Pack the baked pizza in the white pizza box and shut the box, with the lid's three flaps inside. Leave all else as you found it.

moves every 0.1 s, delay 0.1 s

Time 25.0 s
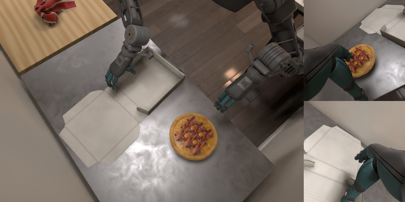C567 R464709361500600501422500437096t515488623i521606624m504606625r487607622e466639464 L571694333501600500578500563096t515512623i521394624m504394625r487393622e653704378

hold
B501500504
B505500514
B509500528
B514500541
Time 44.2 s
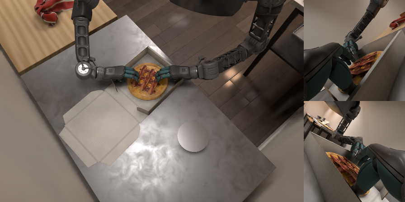C567 R469732376559581501581441502075t515502624i521591625m504592625r488592622e420679454 L512731376441581499581559501076t515499623i521408626m504408625r488408622e632725425

hold
Lt499508499
R500499500 L502502500
R499496500 L503499500t499508498
R497490500 L505492500t499508498
R495482500 L506483501
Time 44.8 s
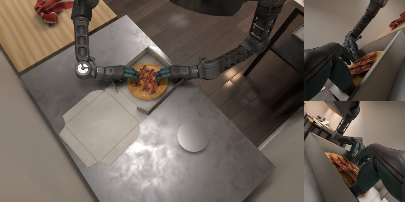C567 R469730376559581501581441502075t515502624i521591625m504592625r488592622e420679454 L513731376442581499581558501081t514504621i521408626m504408625r488408622e632725425

R494474500 L505475501t501496502
R495469500 L504469500t501491503e495501497
R496471500 L503470499t501491503
R497478501 L502478500t500496502
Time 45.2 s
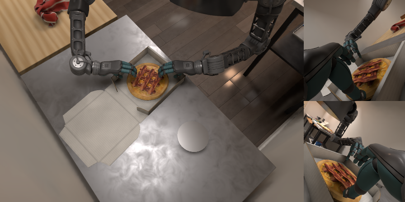C567 R467719376558581501581442502075t515502624i521591625m504592625r488592622e418675456 L515719377441581499581559501078t515501623i521408626m504408625r488408622e632725424

R499488501 L501488500t500499501
R500495500 L501495500
hold
hold
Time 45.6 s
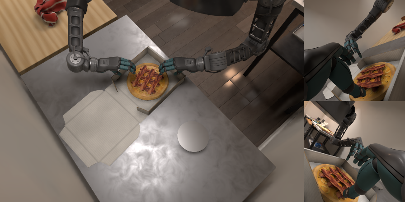C567 R466714376559581501581441502075t515502624i521591625m504592625r488592622e417672457 L516715376442581499581558501075t515499625i521408626m504408625r488408622e630725422

hold
hold
hold
R499500499
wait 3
B501500496
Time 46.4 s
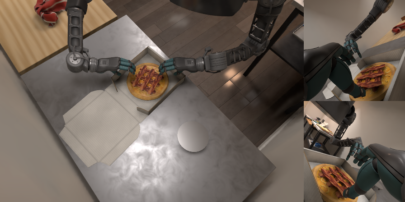C567 R466714376559581501581441502075t515502624i521591625m504592625r488592622e417672457 L516715376442581499581559501075t515499625i521408626m504408625r488408622e631725422

B503498486
B506495472
R498500501 B510494458
B513493446
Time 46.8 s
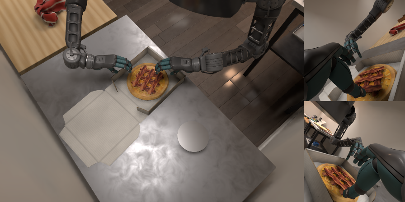C567 R460714380559581498581441497075t515502624i521591625m504592625r488592622e416672462 L510715378442581502581558497075t515499625i521408626m504408625r488408622e628725418

B515491437
B517491430
B519492427
L500500500 B519493428
